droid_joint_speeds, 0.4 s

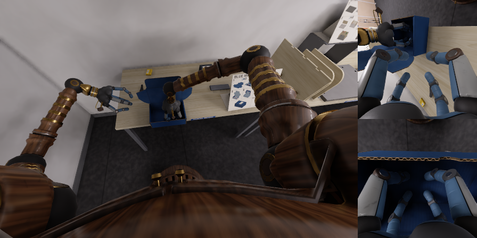R joints 24 85 -120 102 77 -62 38, 588 -30 21, 0 0 -100, 70 71 0, 58, tips 0 -39 178, 38 -1 179, 0 39 179, -37 3 178. L joints 70 55 -83 93 105 -82 -27, 641 256 164, -4 -78 -62, -71 46 -53, 67, tips 0 43 179, 43 0 179, 0 -43 178, -43 0 179. Torso joints 365. Base. Camera 99 -8 812, 49 -7 -87, -15 -99 0

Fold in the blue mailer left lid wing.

[0.00, 0.00, 0.00, 0.01, 0.00, 0.00, 0.01, 0.63, 0.000, -0.002, 0.001, 0.003, 0.000, -0.001, -0.001, 0.003, -0.002, -0.006, -0.005, 0.001, -0.54, 0.07, 0.27, -0.80, 0.25, -0.01, -0.37, 0.66, 0.000, 0.000, 0.000, 0.000, 0.000, 0.000, 0.000, 0.000, 0.000, 0.000, 0.000, 0.000, -0.001, 0.000, 0.000, 0.000]
